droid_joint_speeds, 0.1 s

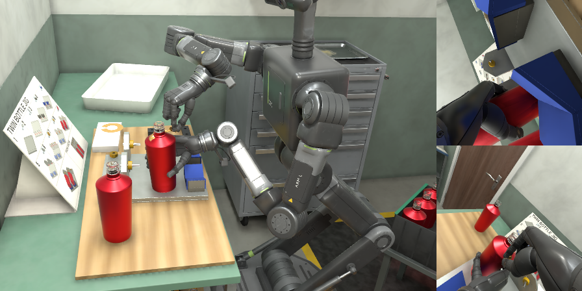R joints 103 19 -86 125 49 -85 85, 410 60 221, 24 10 -97, 88 39 26, 0, tips 14 34 124, 17 47 124, 6 44 69, -10 41 61, -21 40 55. L joints 16 8 -46 129 -36 -77 -39, 454 78 100, 74 58 -34, -60 80 5, 70, tips 16 -4 125, 21 -90 128, 5 -86 126, -13 -90 121, -28 -102 103. Torso joints 248. Base. Camera 554 1194 762, -21 -86 -46, -98 21 5

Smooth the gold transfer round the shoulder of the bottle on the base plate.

[-0.03, 0.20, 0.06, -0.07, 0.26, 0.29, -0.41, 1.00, 0.000, 0.000, 0.000, 0.000, 0.000, 0.000, 0.000, 0.000, 0.000, 0.000, 0.000, 0.000, 0.000, 0.000, 0.000, 0.00, 0.00, 0.00, 0.00, 0.00, 0.00, 0.00, 0.42, 0.000, 0.000, 0.000, 0.000, 0.000, 0.000, 0.000, 0.000, 0.000, 0.000, 0.000, 0.000, 0.000, 0.000, 0.000, 0.000, 0.000, 0.000, 0.00]
